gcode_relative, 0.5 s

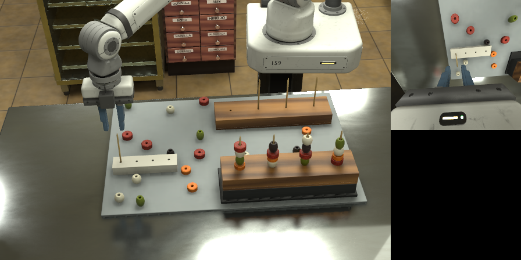R 630 -448 1058, 5 1 -100, -9 100 0, 26. Camera 1651 -162 1930, -75 -7 -65, -6 100 -4

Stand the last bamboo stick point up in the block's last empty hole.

G91 G1 X1.1 Y0.8 Z-17.1 A-0.9 B0.7 C0.0 S25.9
